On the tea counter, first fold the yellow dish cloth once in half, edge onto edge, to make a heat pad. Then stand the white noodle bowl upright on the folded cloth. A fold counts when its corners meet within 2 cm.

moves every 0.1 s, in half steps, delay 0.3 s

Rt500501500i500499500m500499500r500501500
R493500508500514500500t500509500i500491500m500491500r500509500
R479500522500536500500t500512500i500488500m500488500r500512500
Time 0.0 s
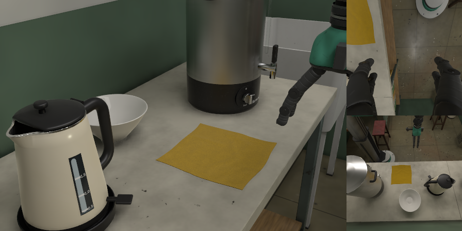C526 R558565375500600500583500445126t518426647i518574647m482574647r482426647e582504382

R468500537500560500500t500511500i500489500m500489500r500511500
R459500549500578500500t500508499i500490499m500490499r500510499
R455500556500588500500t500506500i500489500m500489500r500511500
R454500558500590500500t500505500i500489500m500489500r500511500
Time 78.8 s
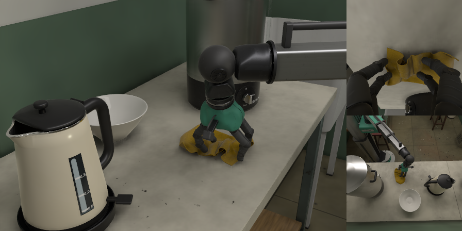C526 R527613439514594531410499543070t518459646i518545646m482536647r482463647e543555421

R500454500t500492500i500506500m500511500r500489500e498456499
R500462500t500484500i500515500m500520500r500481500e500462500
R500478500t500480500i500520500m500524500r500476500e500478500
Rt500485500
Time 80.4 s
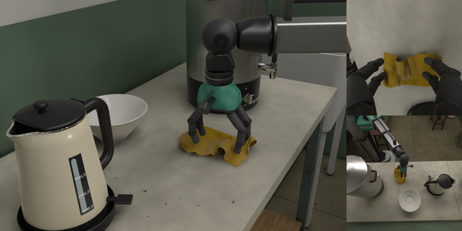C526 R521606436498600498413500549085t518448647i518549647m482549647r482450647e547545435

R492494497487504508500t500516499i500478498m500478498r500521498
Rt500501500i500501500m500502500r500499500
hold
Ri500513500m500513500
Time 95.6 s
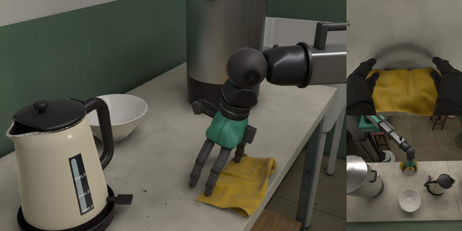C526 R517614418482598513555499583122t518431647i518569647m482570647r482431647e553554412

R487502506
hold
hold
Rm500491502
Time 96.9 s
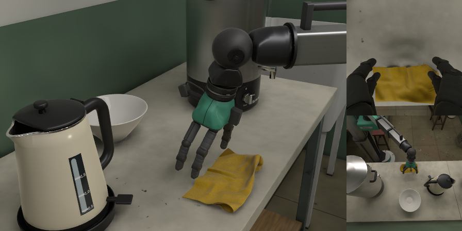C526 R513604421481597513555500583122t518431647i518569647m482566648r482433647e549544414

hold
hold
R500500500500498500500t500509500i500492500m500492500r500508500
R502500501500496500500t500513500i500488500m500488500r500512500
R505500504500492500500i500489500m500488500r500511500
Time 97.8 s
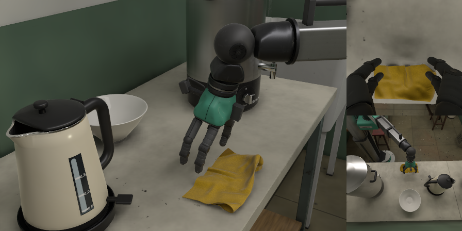C526 R513603421480597512550500587096t518444647i518556647m482555647r482444647e551544415

R510500512500474500500t500507500i500488500m500488500r500512500
R512500513500474500500t500508500i500488500m500488500r500512500
R514500514500472500500t500509500i500488500m500488500r500512500
R515500516500472500500t500509500i500488500m500488500r500512500
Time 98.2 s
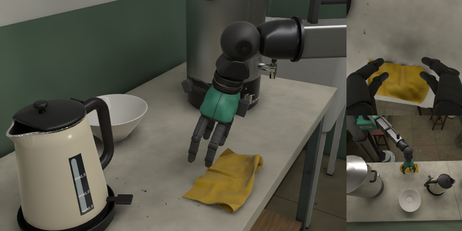C526 R516603424478597508534500594075t518451647i518542647m482541647r482458647e554544419

R515500516500470500500t500510500i500494500m500495500r500505500
R514500514500470500500t500512500i500494500m500495500r500506500
R514500514500470500500t500512500i500496500
R514500515500470500500t500503499i500493499m500493499r500507499
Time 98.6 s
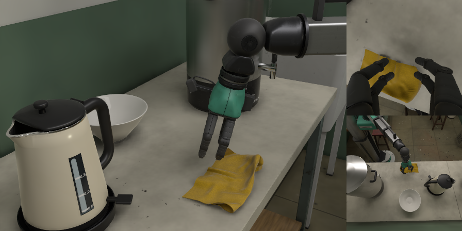C526 R519603427476597503513500599051t518462647i518529647m482528647r482471647e558544425

R514500515500472500500t500510497i500482495m500482495r500518495
R512500515500474500500t500504499i500496499m500496499r500504499
R512500513498474499500t500510498i500492497m500492497r500508497
R510500512500476500500t500499501i500509502m500510502r500491502
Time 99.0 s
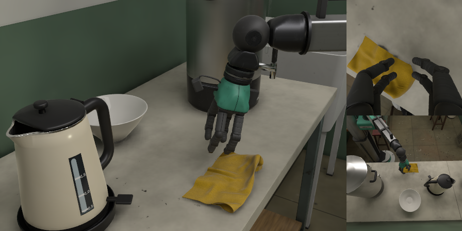C526 R522603430476597498490500600032t518472646i518521646m482520646r482479646e561544430

R509500510500480500500i500508502r500492502
R508500507500484500500
R508500507500486500500t500498501
R504500506500490500500
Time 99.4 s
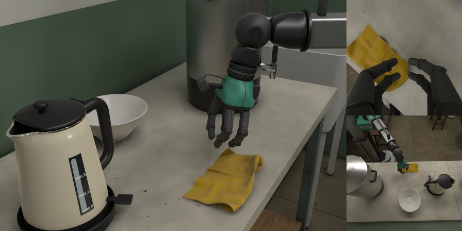C526 R524603432477597493473500596028t518477646i518521646m482521645r482479646e563544435

R503500503500494500500
hold
R500500500
hold
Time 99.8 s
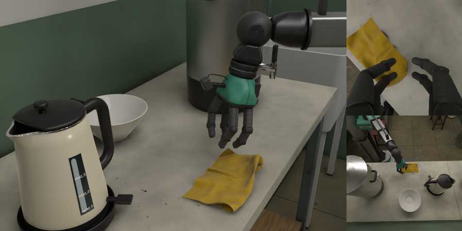C526 R525603433478597491465500594034t518475647i518524646m482525646r482475646e564544437

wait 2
R500510500e502510501
R500526500e502526501
R500540500e500538500
R500542500e502542501
R500532500e500532500
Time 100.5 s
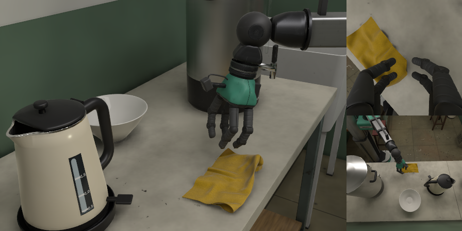C526 R525605434478597491465500594034t518475647i518524646m482525646r482475646e564546437

R500516500e500516500
hold
hold
R496498505t500504500i500497500m500498501r500503500
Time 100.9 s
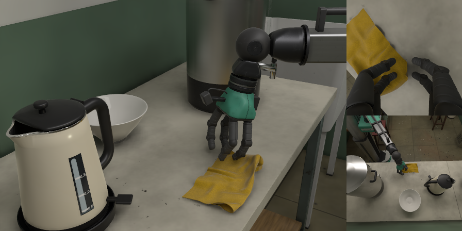C526 R525613434478597491465500594034t518475647i518524646m482525646r482475646e564553437

R495500509t500505500i500495500m500496501r500505500
R495500507t500505500m500496500
Rt500505500i500495500m500494500r500505500
Rt500505500i500495500m500494500r500505500
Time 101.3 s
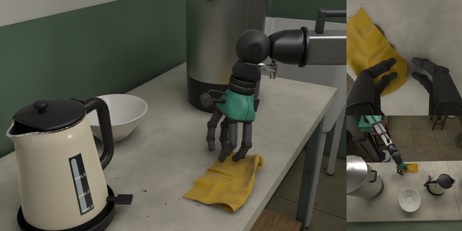C526 R525613434478597491465500594031t518477647i518523646m482524647r482476647e563553438

Rt500505500i500495500m500495500r500505500
Rt500505500i500495500m500494500r500505500
Rt500505500i500495500m500494500r500505500
Rt500505500i500495500m500495500r500505500
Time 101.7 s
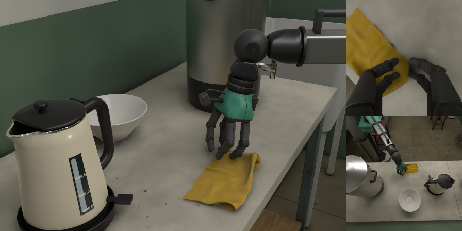C526 R524613435478597491465500594018t518483647i518517646m482518647r482482647e563553438

Rt500505500i500495500m500494500r500505500
Rt500505500i500495500m500494500r500505500
Rt500505500i500495500m500494500r500505500
Rt500505500i500495500m500494500r500505500
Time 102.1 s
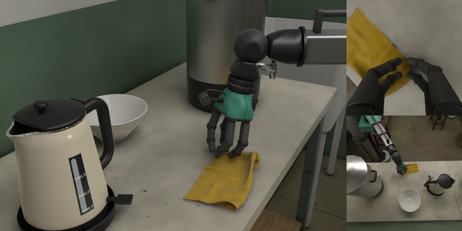C526 R525613435478597491465500594006t518490647i518512647m482512647r482488647e563553438

Rt500505500i500495500m500494500r500506500
Rt500506499i500494499m500493499r500507499
Rt500505499i500493499m500493498r500508498
Rt500506497i500492497m500491496r500509496
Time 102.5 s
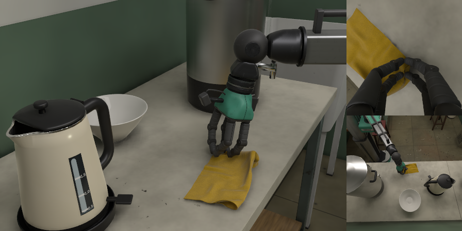C526 R525613435478597491465500594000t518495647i518508648m482507648r482491648e563553438

Rt500514493i500480490m500479489r500521490
Rt500522487i500468480m500467479r500533480
Rt500528482i500461472m500459471r500540472
hold
Ri500462473m500462472
R500492500t500526483e502492501
R500476500e500478500
R500460500e502462501
R500450500e504456501
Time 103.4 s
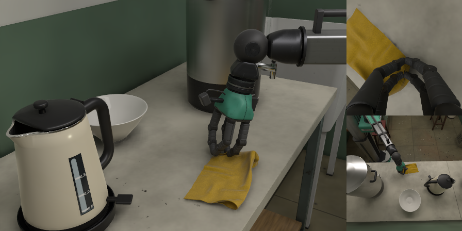C526 R524613435478597491465500594000t518497647i518507648m482504648r482493648e563552438

R500444500e506456502
R500444500e506456502
R500448500e502456501
R500460500e496460499
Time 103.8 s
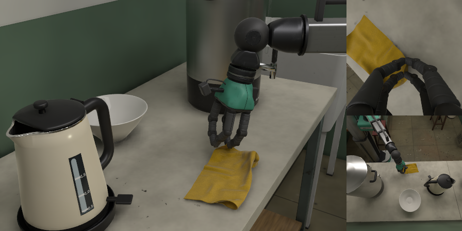C526 R524604435477597491465500594000t518497647i518507648m482504648r482493648e564543438

hold
hold
hold
hold
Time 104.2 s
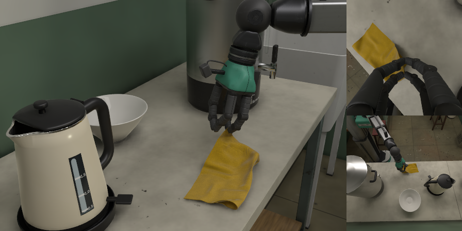C526 R525595435478597491465500594000t518497647i518507648m482504648r482493648e563535438

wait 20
R501500498
R502500488
R504500478
R507500469
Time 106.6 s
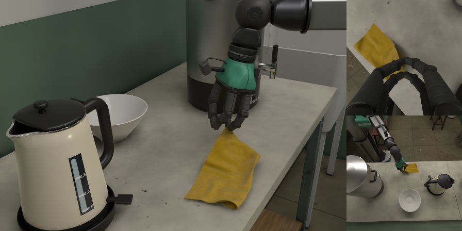C526 R524595435478597491465500594000t518497647i518507648m482504648r482493648e563535438

R510500461
R508500458
R509500457
R508500458
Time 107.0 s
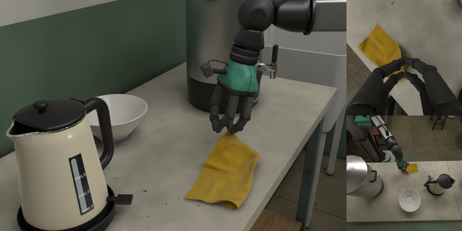C526 R526595429478597491465500594000t518497647i518507648m482504648r482493648e565535432

R508500460
R508500467
R506500477
R502500488
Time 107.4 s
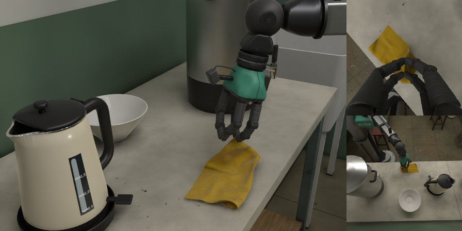C526 R528595420478597491465500594000t518497647i518507648m482504648r482493648e567535424

hold
R500500500
hold
hold
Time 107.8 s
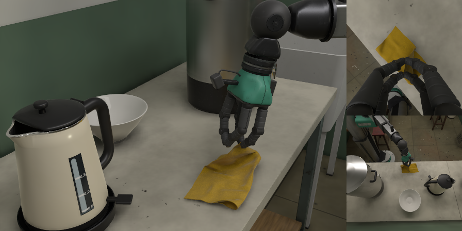C526 R529595416478597491465500594000t518497647i518507648m482504648r482493648e567535421

R500508500e501508503
R500522500e501524503
R500538500e499536502
R500546500e499544502
R500540500e502542501
R500526500e502528501
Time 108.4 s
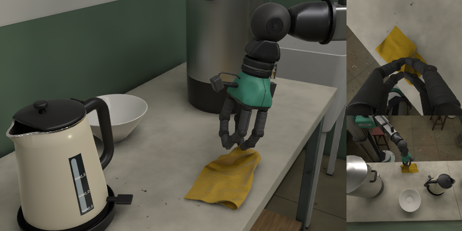C526 R529598416478597491465500594000t518497647i518507648m482504648r482493648e567540421

R500510500
hold
hold
hold
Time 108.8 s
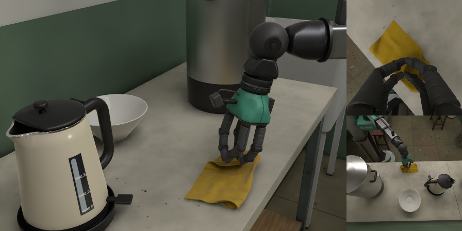C526 R529606416478597491465500594000t518497647i518507648m482504648r482493648e567546421

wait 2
Rt500520487i500469479m500470479r500531479
Rt500503495i500489492m500490492r500511492
Rt500488499i500507498m500510498r500493498
Rt500486500i500512499m500514499r500489499
Ri500512501r500488501
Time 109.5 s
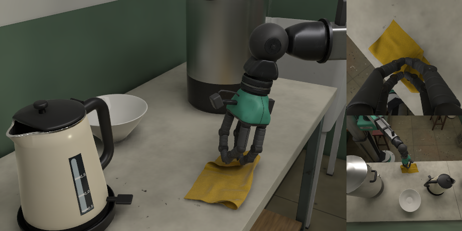C526 R529605416478597491465500594000t518496646i518506647m482505647r482493647e567546421

Rt500494501m500508501
Ri500503501
Rr500499500
hold
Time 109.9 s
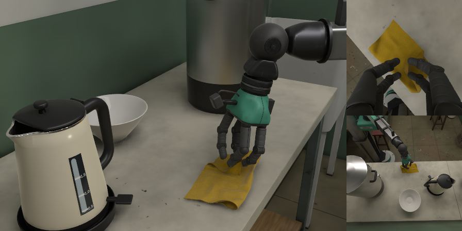C526 R529605416478597491465500594019t518483646i518517646m482517646r482483646e567546421

hold
R500498500
R500486500e502486501
R500470500e502470501
R500460500e502460501
R500462500e502464501
R500476500e502476501
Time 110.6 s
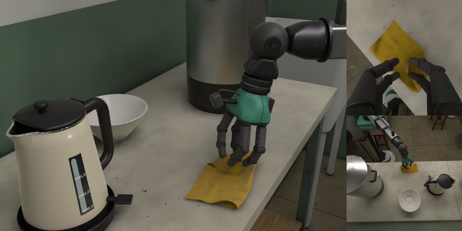C526 R529603416478597491465500594020t518482647i518518647m482518646r482482646e567543421

hold
hold
hold
hold
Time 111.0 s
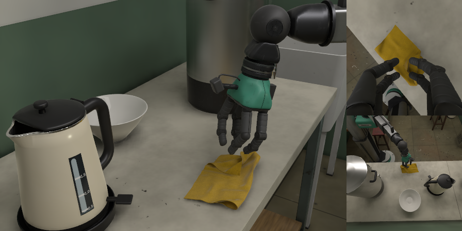C526 R529597416478597491465500594020t518482647i518518647m482518646r482482646e567537421

R498500499500502500500t500495500i500504500m500505500r500496500
R497500501500504500500t500487500i500513500m500513500r500487500
R495500502500508500500t500480500i500520500m500521500r500479500
R492500504500512500500t500475500i500526500m500525500r500474500
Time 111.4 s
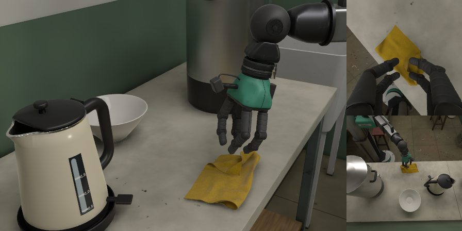C526 R528597416478597491466500594022t518481647i518519647m482519646r482481646e567537421

R490500505500516500500t500475500i500526500m500526500r500474500
R487500506500518500500
R485500505500520500500
R485500505500522500500
